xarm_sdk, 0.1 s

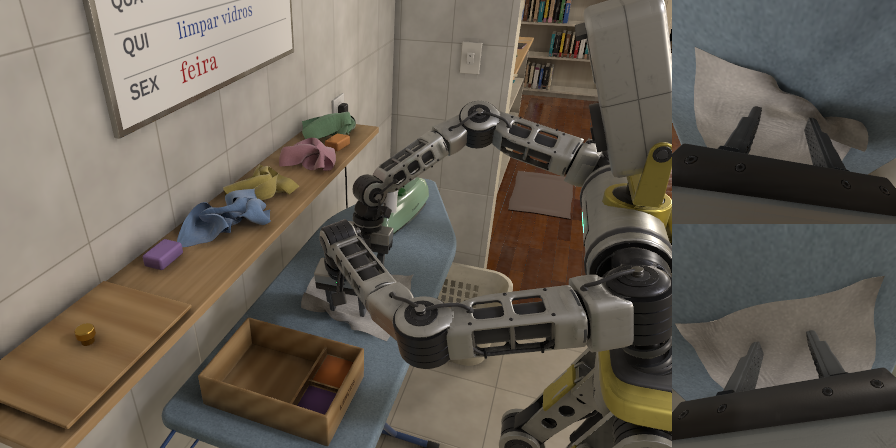R 537 -81 901, 1 14 -99, -100 -1 -1, 56. L 536 49 905, 0 -25 -97, 100 1 0, 56. Base. Camera 236 941 1653, 30 -81 -50, -94 -33 -2
right.set_servo_cartesian([537.1, -81.4, 900.9, -179.6, 7.8, -89.3])
right.set_gripper_position(429)
left.set_servo_cartesian([535.8, 49.0, 904.5, 179.9, 14.2, 90.5])
left.set_gripper_position(429)
base.move(0.0, 0.0, 0.0)

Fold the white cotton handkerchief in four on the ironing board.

right.set_servo_cartesian([538.4, -81.8, 899.8, -179.6, 7.8, -89.3])
left.set_servo_cartesian([536.4, 50.0, 901.4, 180.2, 13.9, 90.7])
left.set_gripper_position(432)
